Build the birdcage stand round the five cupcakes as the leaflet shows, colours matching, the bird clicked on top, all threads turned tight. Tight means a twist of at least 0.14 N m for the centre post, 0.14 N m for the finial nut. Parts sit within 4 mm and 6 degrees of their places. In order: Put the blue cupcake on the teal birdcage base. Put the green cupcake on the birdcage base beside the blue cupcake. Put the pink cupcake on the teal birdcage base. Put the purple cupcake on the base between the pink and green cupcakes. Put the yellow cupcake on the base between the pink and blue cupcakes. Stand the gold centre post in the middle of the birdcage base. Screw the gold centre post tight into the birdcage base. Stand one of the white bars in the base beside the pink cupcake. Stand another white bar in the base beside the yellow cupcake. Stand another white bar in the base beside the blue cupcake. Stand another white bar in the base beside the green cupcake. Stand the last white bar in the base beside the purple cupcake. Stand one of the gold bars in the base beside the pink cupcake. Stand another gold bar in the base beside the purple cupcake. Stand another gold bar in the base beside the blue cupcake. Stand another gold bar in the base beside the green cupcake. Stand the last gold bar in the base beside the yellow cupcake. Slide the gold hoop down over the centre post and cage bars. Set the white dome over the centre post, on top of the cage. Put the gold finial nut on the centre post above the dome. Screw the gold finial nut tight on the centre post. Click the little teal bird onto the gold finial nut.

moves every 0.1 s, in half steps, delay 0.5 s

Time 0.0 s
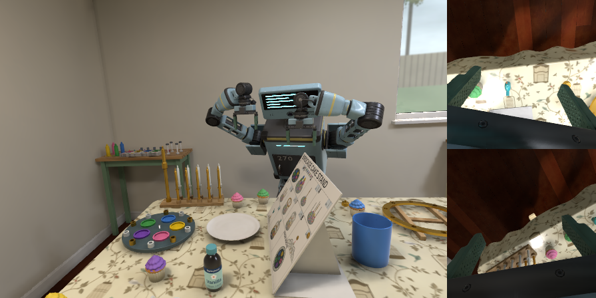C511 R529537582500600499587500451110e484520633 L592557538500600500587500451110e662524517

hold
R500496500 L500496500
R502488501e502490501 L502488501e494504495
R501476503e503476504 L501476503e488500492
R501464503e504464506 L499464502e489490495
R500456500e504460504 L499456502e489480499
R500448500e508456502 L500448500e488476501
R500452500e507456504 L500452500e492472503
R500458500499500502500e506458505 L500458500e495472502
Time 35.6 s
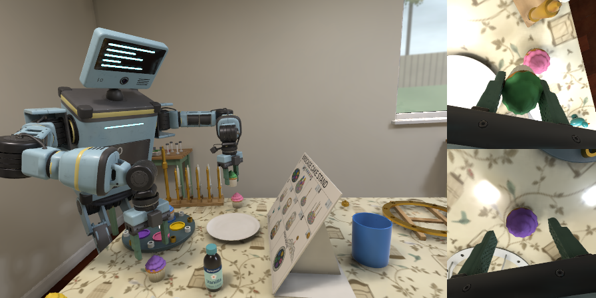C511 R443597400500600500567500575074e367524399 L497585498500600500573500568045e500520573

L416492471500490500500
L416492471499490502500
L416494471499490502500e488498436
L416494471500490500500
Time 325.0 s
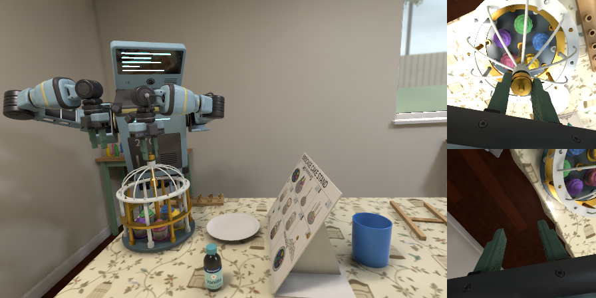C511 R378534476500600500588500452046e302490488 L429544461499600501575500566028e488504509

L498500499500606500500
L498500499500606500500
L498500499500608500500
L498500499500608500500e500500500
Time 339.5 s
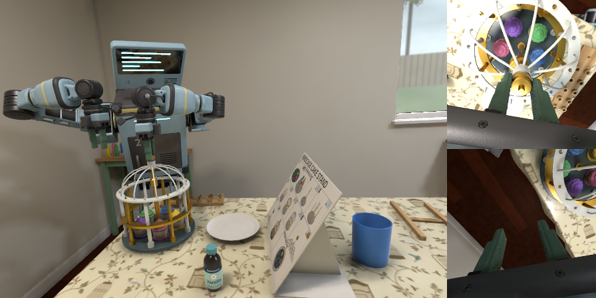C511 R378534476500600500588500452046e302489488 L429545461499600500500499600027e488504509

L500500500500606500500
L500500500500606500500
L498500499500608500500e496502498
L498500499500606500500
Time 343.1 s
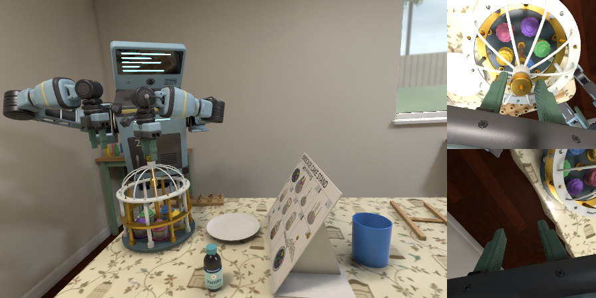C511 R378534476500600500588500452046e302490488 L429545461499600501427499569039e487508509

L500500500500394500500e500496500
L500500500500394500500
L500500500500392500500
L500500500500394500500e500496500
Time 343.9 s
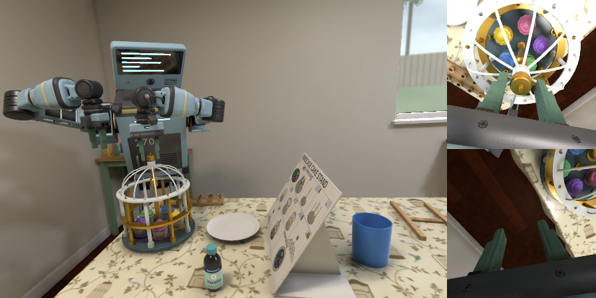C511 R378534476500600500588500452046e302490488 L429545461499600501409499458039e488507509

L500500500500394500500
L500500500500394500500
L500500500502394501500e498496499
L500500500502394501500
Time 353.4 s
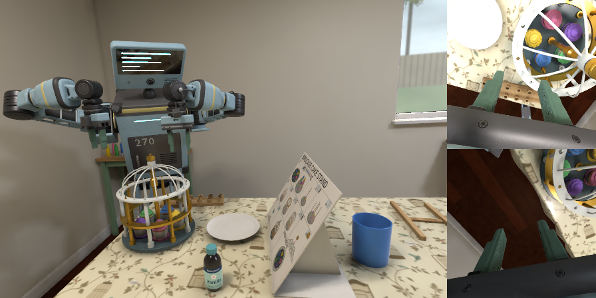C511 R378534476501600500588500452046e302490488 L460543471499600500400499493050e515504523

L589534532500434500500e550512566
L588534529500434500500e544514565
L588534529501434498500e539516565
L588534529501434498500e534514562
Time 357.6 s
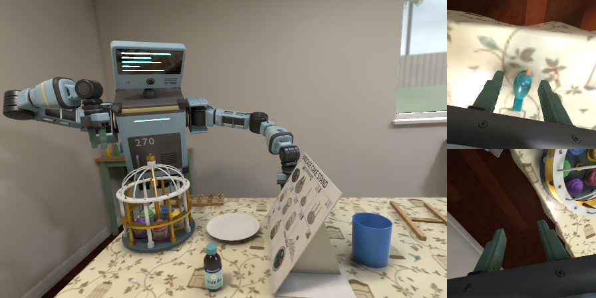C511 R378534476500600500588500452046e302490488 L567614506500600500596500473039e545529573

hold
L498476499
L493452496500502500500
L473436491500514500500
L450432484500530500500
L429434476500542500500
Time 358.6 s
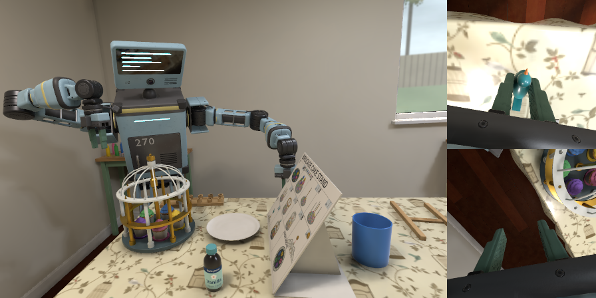C511 R378534476500600500588500452046e302490488 L562601504501600500593499462022e547525576

L408448469499554502500e494484463
L408448469501554503500
L410446470502554501500
L408446469500554500500
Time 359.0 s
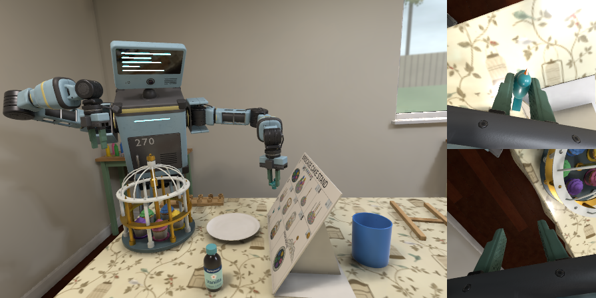C511 R378534476500600500588500452046e302490488 L545590499501600500575499433022e547523575

L408448469500554500500
L408448469500554500500e478480442
L408446469499554502500e474476440
L408446469501554503500e471476438
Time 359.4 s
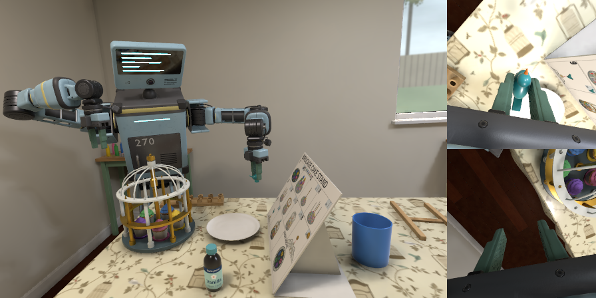C511 R378534476500600500588500452046e302490488 L526579492500600500542500409022e545520568

L408450469502554501500
L410448470500552500500
L410446470500552500500
L408446469500554500500
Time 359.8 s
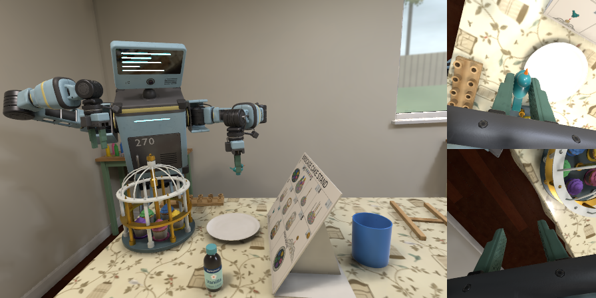C511 R378534476500600500588500452046e302490488 L506567486501600499502499400022e542517556

L407446471500554500500e444468438
L407448471499554502500e441464443
L408446469499554502500e436466445
L410448470500554500500
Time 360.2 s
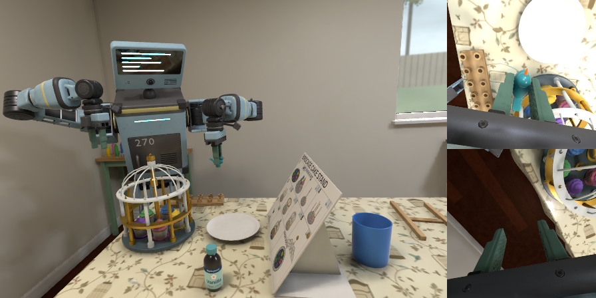C511 R378534476500600500588500452046e302490488 L487556480500600500463500407022e534512543

L412448471500554500500
L410448470500554500500e421460458
L410448470500552500500e415450464
L410450470497554501500e414454470
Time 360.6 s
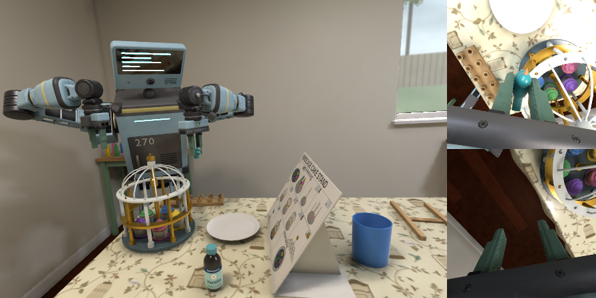C511 R378534476500600500588500452046e302490488 L464543473499600500425499433022e518504526

L415462473499554502500
L432490479500542500500
L455530486500524500500
L479540492498510499500
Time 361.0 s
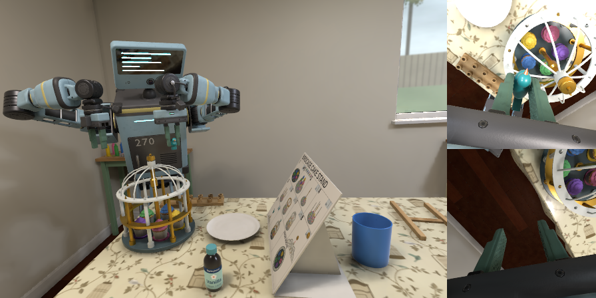C511 R378534476500600500588500452046e302490488 L445532466500600500405500468022e501495516

L495534497
L502518501
L502506501
L500500500
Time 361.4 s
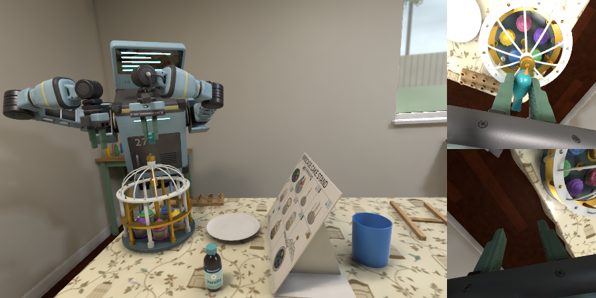C511 R378534476500600500588500452046e302489488 L431529462499600501400500497022e488492512

hold
hold
L500500500
L499502497
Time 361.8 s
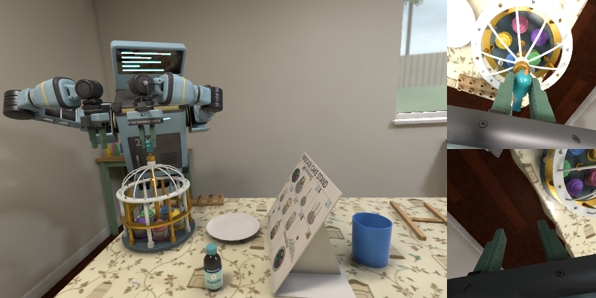C511 R378534476500600500588500452046e302489488 L429534462500600500400500499022e487496510

L499504497
L500504500
L500506500
L500508500
L500510500
L500510500
L500512500
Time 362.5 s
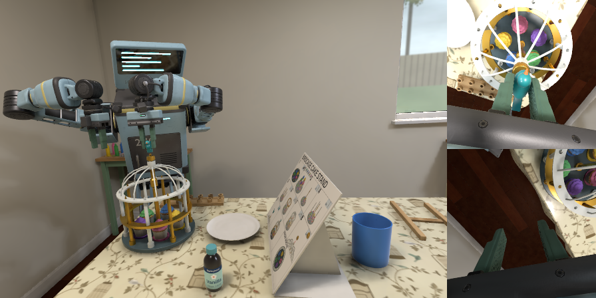C511 R378534476500600500588500452046e302489488 L429535461500600500400500499022e487496510

L500512500
L500508500
L500500500
hold
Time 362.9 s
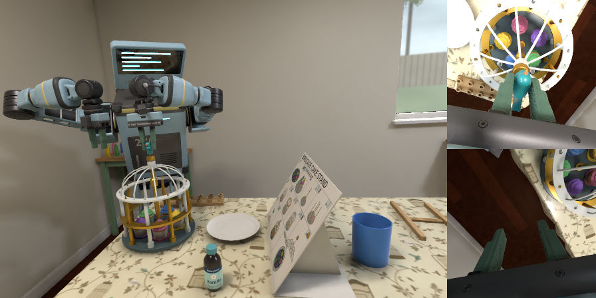C511 R378534476500600500588500452046e302489488 L429537461500600500400500499022e487498510

hold
hold
hold
hold
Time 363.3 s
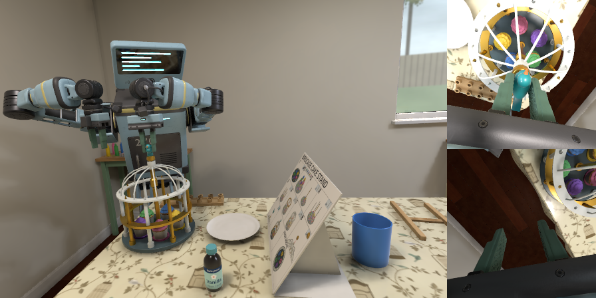C511 R378534476500600500588500452046e302489488 L429538461499600500400499499022e487498510

L500502500
L500506500
L500510500
L500514500502502501500
L500520500
L500524500
L499528502
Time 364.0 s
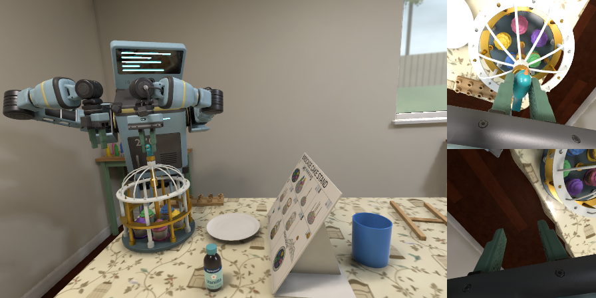C511 R378534476500600500588500452046e302489488 L429538461499600500400499499022e487498510

L500532500
L500538500
L501502498501500498500
hold
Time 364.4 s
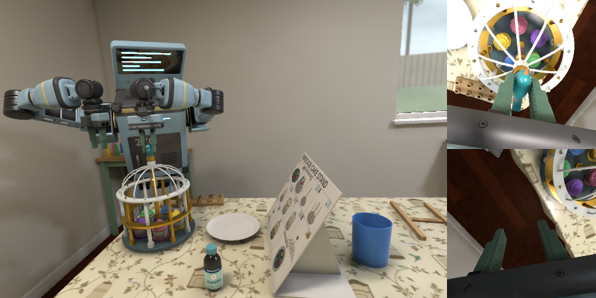C511 R378534476500600500588500452046e302489488 L429538461499600499400499500022e488499510

L500502500
hold
hold
hold
L499498502
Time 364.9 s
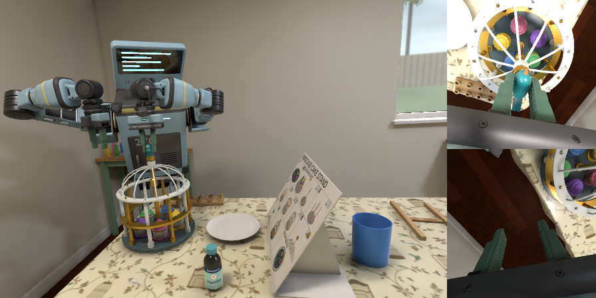C511 R378535476500600500588500452046e302490488 L429538461499600499400499499022e488499510

L499496502
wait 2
L499496502501500498518
hold
L500498500
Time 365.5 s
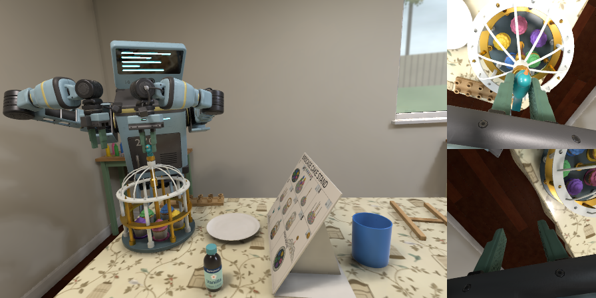C511 R378534476500600500588500452046e302489488 L429538461499600499400499499022e488499510

R500502500
hold
hold
hold
R486490497500500500534 L500478500501500503500
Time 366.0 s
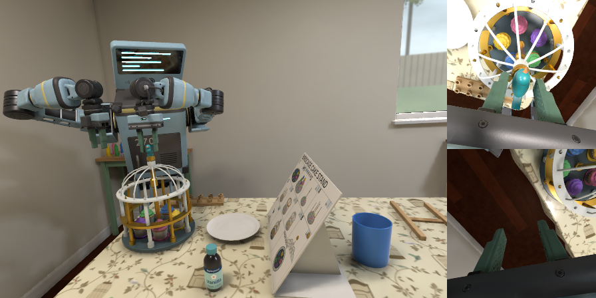C511 R378534476501600500588500452046e302489488 L429538462499600500400499500040e487499510

R471478492 L504452502501500503540
R454466488 L514430512e509460513
R445460488 L530428524e527444522
R445458488 L556452544e563460534
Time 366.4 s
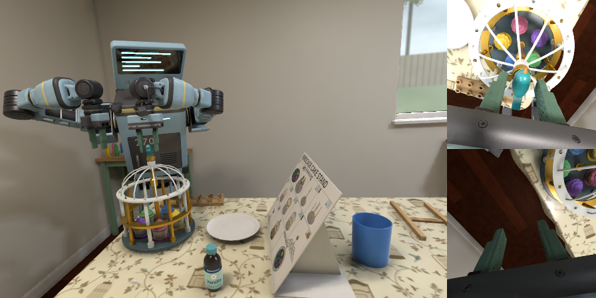C511 R378534476500600500588500452046e302489488 L429538461500600500400500499040e487499510

R448460487 L578482562e592482544
R456468489 L591502568
R466476492e490500511 L590508570e600490564
R482488495e493506505 L587510571502500501500e594494570
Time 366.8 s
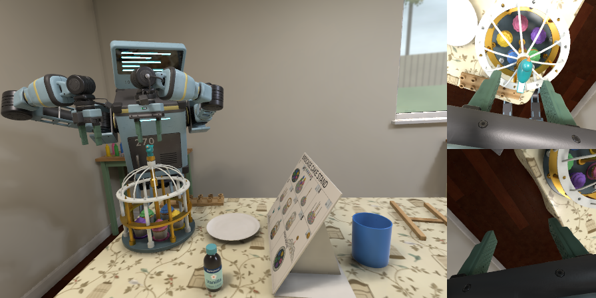C511 R371529474501600501588500452080e297490490 L431527463498600500400498500064e488494511

R494496499 L587506571e586504570
L587508571e582518573
L588504569e577516579
L586508568
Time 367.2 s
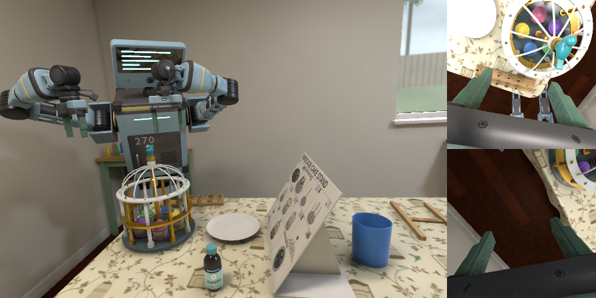C511 R360521471501600500588499452080e290489496 L448523476499600499400499500080e504489520

L579506565502500501500
L563508552
L548504538
L526502520
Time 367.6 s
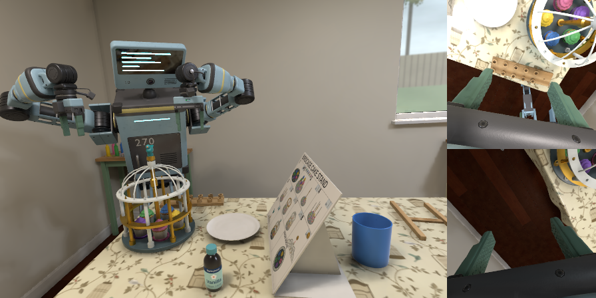C511 R359520471501600500588500452080e289490497 L467524491498600499400498500080e524489536

hold
hold
hold
hold
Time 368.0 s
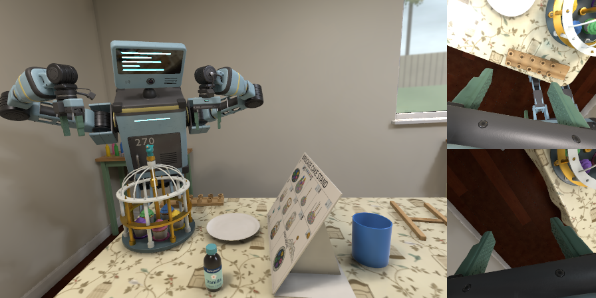C511 R359520471501600501588500452080e289490497 L482526503498600499400498499080e537494552

B497503500
B492509500
B487515500
B482521500
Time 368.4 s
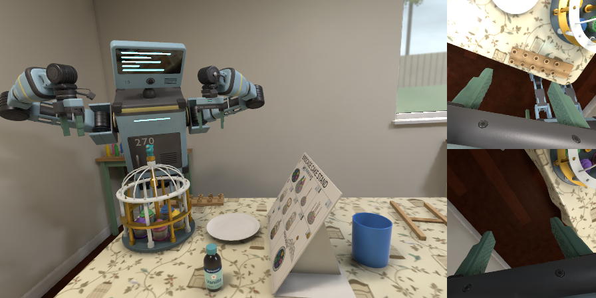C511 R359520471501600501588500452080e289490497 L484526505498600500400498500080e539495555

B477526500
B473530500
B471533500
B469535500
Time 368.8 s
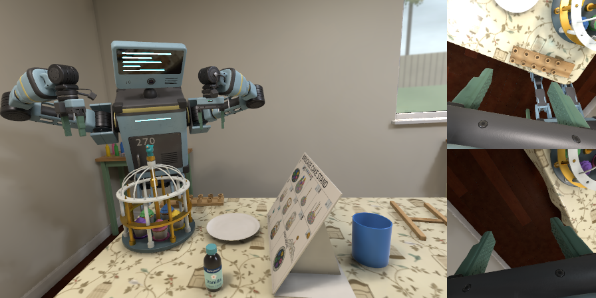C511 R360521473501600501588500452080e290490499 L485526507498600500400498499080e540495557

B469535500
B469535499
B471533499
B473531500
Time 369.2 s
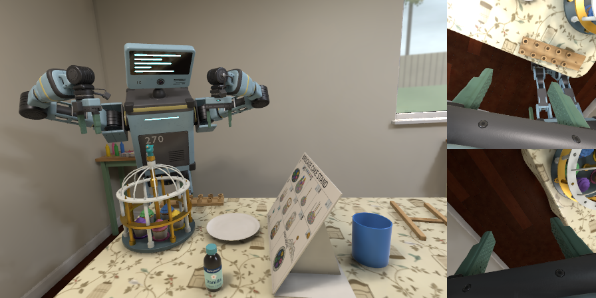C511 R370520489501600501588500452080e301490514 L496526522498600500400498499080e550495573

B476527500
B480522500
B484517500
B490512500
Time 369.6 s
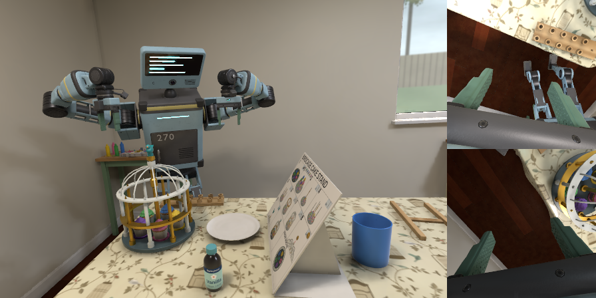C511 R380520504501600500588500452080e309490527 L506526537498600500400498500080e558495585

B496505500
hold
hold
hold
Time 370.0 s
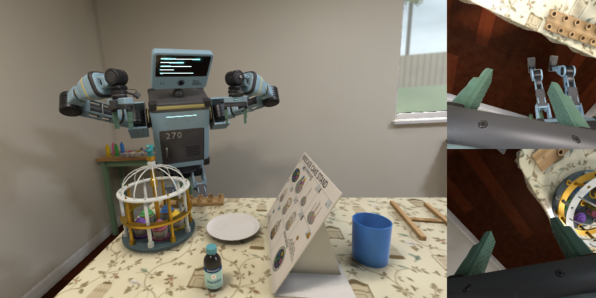C511 R389520517500600500588500452080e319490543 L514526551498600500400498500080e568495601

hold
hold
hold
hold
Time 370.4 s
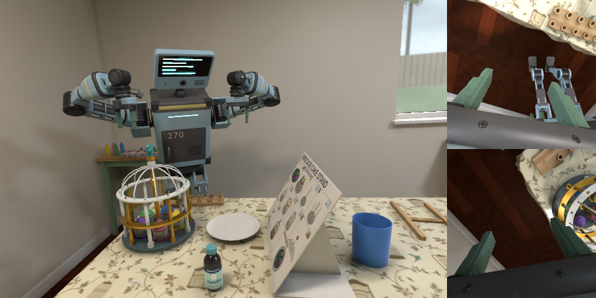C511 R390520518501600500588500452080e320490544 L515526552498600500400498500080e569495602

hold
hold
hold
hold
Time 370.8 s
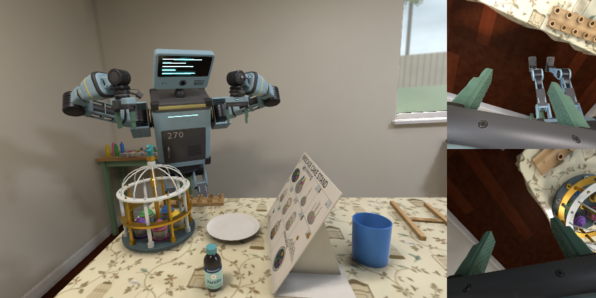C511 R390520518501600500588500452080e320490544 L515526552498600500400498500080e569495602

hold
hold
hold
hold
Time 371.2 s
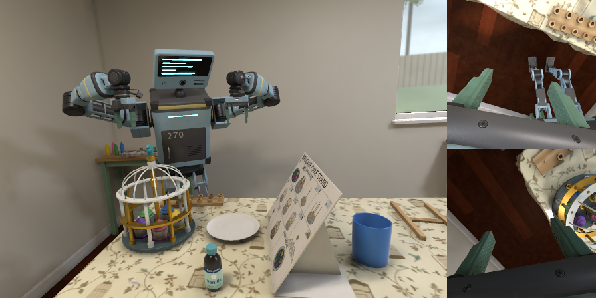C511 R390520518501600500588500452080e320490544 L515526552498600500400498500080e569495602

hold
hold
hold
hold
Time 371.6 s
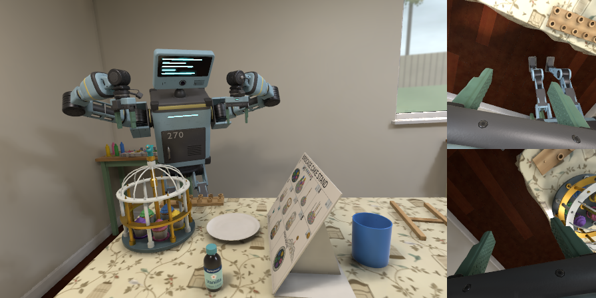C511 R390520518501600501588500452080e320490544 L515526552498600500400498500080e569495602

done
